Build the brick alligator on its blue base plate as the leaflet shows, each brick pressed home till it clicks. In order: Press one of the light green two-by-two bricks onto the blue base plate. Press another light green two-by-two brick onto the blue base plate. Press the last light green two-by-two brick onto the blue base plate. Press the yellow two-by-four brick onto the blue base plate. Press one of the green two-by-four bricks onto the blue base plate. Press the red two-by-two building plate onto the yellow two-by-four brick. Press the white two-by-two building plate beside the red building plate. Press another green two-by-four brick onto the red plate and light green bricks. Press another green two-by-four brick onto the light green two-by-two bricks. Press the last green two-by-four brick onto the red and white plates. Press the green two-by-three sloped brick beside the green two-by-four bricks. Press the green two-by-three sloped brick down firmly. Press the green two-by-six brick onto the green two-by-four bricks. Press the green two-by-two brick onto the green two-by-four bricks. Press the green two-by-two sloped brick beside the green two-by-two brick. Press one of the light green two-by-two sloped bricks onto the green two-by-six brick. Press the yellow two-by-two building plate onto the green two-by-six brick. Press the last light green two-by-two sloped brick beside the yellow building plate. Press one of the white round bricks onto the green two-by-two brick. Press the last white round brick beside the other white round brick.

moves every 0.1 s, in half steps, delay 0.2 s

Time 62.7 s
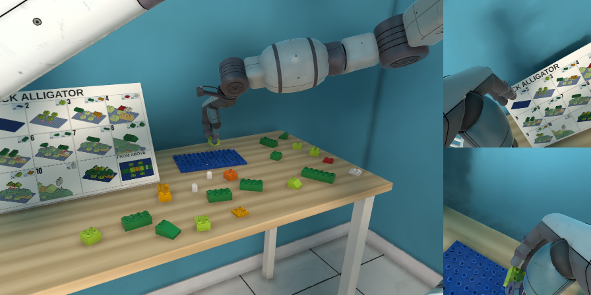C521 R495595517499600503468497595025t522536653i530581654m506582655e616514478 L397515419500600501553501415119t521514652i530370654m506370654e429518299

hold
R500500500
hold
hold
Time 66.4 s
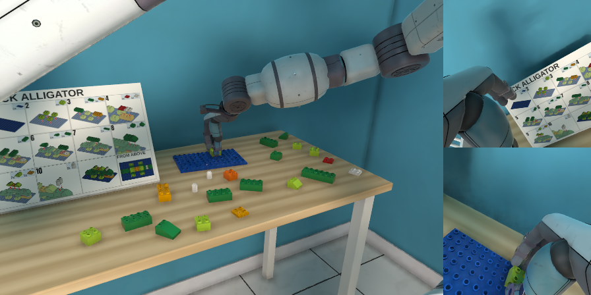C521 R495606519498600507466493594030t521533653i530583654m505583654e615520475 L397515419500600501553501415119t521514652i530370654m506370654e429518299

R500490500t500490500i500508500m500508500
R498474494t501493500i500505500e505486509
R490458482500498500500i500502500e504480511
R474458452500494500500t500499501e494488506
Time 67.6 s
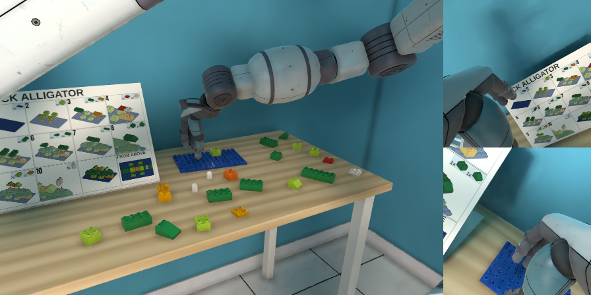C521 R478595488497600506454493589048t521524654i530592655m506592654e605520474 L397515419500600501553501415119t521514652i530370654m506370654e429518299

R441500397499488498500e439516474
R442502395499488498500e436516471
R442502395499488498500e438516470
R441498397498486501500e437514468
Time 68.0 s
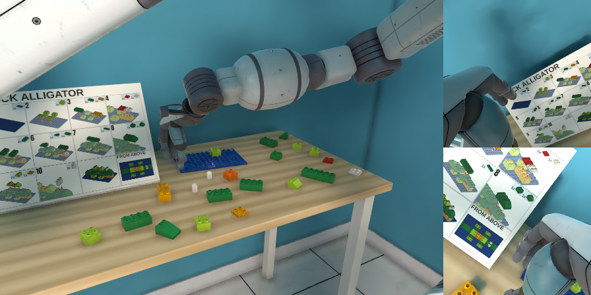C521 R467594467497600506446493584048t521524654i530592655m506592654e594523469 L397515419500600501553501415119t521514652i530370654m506370654e429517299

R443502397497486499500e436514464
R445502396498488501500e436514460
R443500397500488500500e433512457
R443502397500488500500e434510452
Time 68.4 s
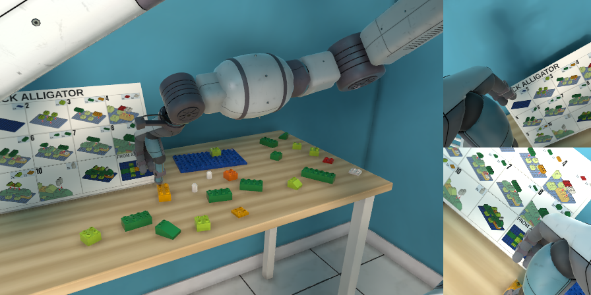C521 R455595445497600504439495579048t521524654i530592655m506592654e581526462 L397515419500600501553501415119t521514652i530370654m506370654e429518299

R443506397499486498500e433510448
R441504397498486501500e434508446
R444508398498488501500e435508443
R451508407500490500500e440506446
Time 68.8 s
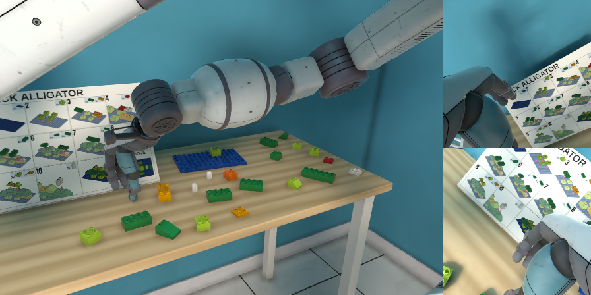C521 R443595424497600504432495573048t521524654i530592655m506592654e567528452 L397515419500600501553501415119t521514652i530370654m506370654e429518299

R457510419500490500500e450506451
R470516447500492500500e470510461
R484522470e491522467
R494516487498498501500e506528475
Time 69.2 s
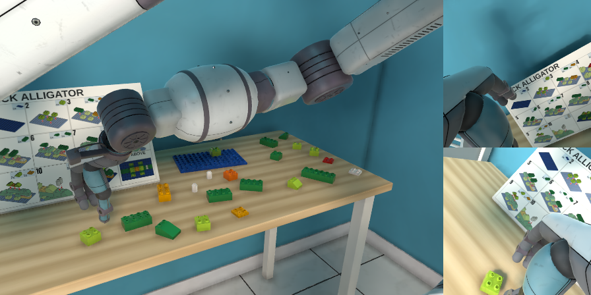C521 R434596406497600503427496568048t521524654i530592655m506592654e554530441 L397515419500600501553501415119t521514652i530370654m506370654e429518299

R498510494e511526482
Re508512491
hold
hold
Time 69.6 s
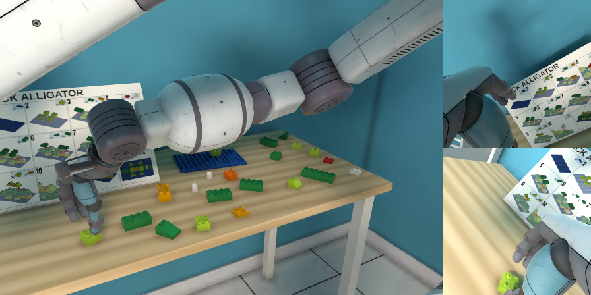C521 R430600400498600503425496566048t521524654i530592655m506592654e554534436 L397515419500600501553501415119t521514652i530370654m506370654e429518299

hold
hold
hold
R499514503500498500500
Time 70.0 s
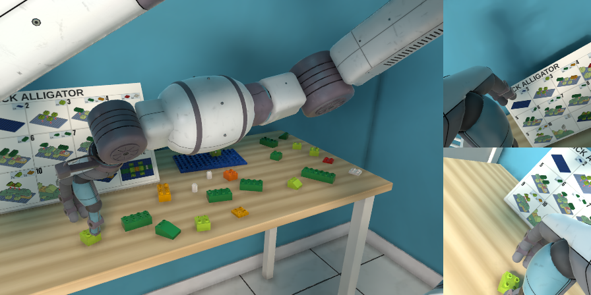C521 R430600400497600503425496566048t521524654i530592655m506592654e554535435 L397515419500600501553501415119t521514652i530370654m506370654e429518299

R499528504
R499532503500498500500
R500524500
R500518500
R500512500
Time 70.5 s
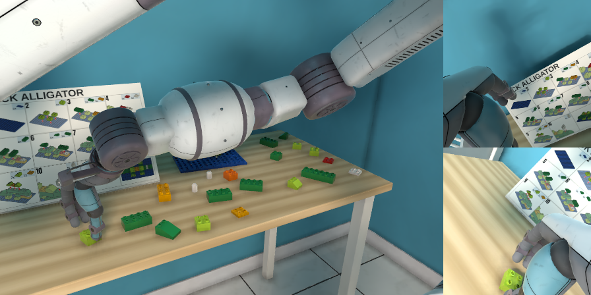C521 R430604401497600503424496565048t521524654i530592655m506592654e554536434 L397515419500600501553501415119t521514652i530370654m506370654e429518299

R500506500
hold
hold
hold
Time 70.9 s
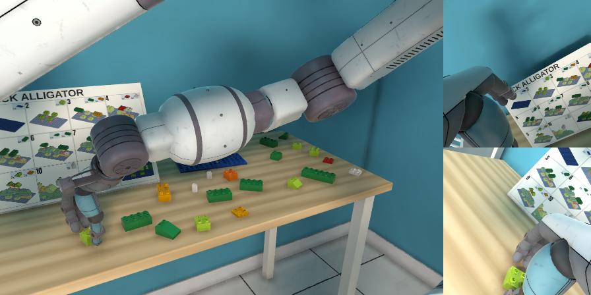C521 R430607401497600503424496565048t521524654i530592655m506592654e555537433 L397515419500600501553501415119t521514652i530370654m506370654e429518299

Rt500503500i500498500m500499501
Rt500506500i500495500m500496501
Rt500509500i500492500m500492500
Rt500510500i500490500m500490500
Rt500511500i500489500m500489500
Rt500504500i500495500m500495500
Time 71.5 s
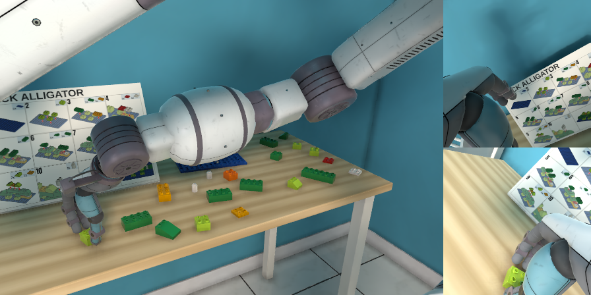C521 R430607401497600503424496565038t521529654i530587655m506588655e555537433 L397515419500600501553501415119t521514652i530370654m506370654e429518299

Rt501505498i500497499m500499499
Rt502517494i500490496m500496497
Rt503527491i500484494m501492496
Rt503529490i499481493m501490496
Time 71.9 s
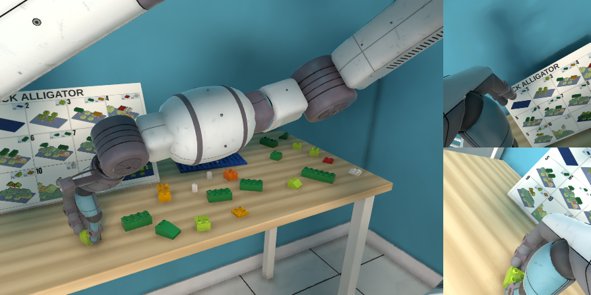C521 R430607401497600503424496565028t521533654i530581655m506582655e555537433 L397515419500600501553501415119t521514652i530370654m506370654e429518299

R500496500i499480494
R501476502t503529491
R507456508500502500500e503484522
R529456537500506500500t503529490e524486541
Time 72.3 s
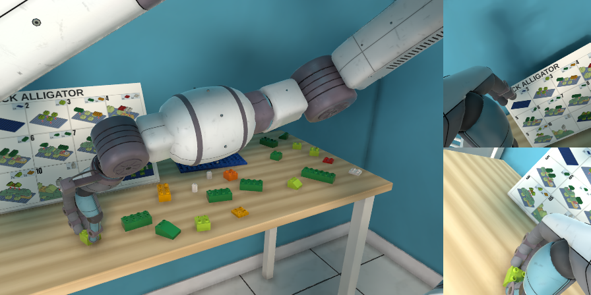C521 R430607401497600503424496565026t521536653i529581654m506582654e555537433 L397515419500600501553501415119t521514652i530370654m506370654e429518299

R553472567500510500500e549494553
R566488586500514500500e565500559
R567490590500514500500e569498555
R566492592499514498500e570496553
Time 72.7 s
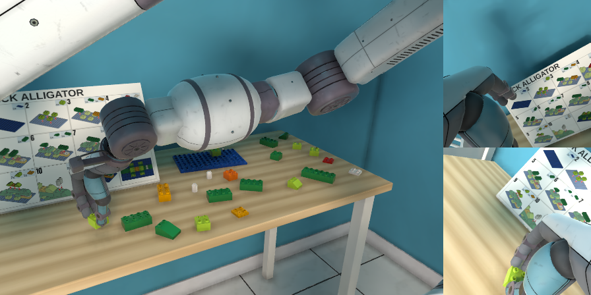C521 R435599408497600503426496568025t521536653i530581655m506582654e560535441 L397515419500600501553501415119t521514652i530370654m506370654e429518298

R566496592499514498500e569496549
R562498593499514498500e567494545
R560498594500514500500e566492541
R557496597500514500500e562488541
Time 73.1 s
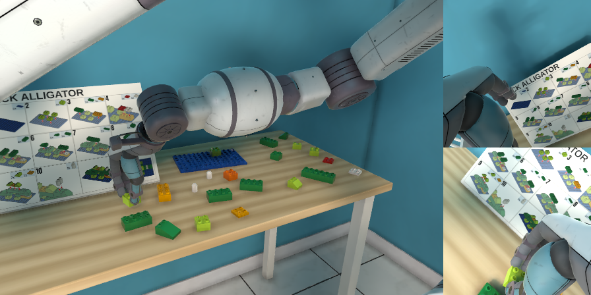C521 R449597426497600503434496575025t521536653i530581655m506582654e574534452 L397515419500600501553501415119t521514652i530370654m506370654e429518298

R555500598500514500500e560486535
R549500600499512498500e555486533
R544496603502512499500e550482530
R542502604501514497500e545484527
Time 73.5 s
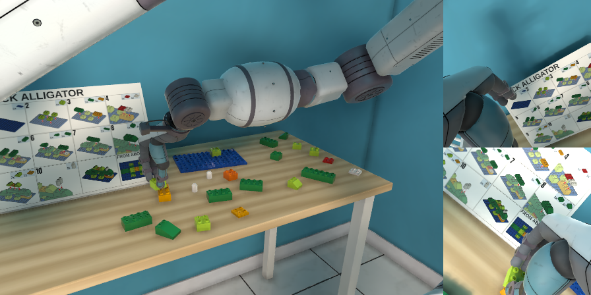C521 R460597444497600503440496580025t521536653i530581655m506582654e588532460 L397515419500600501553501415119t521514652i530370654m506370654e429518298

R539502605500514500500e542484524
R535500606500514500500e535482524
R533502607500514500500e530482522
R529502608500514500500e525482517
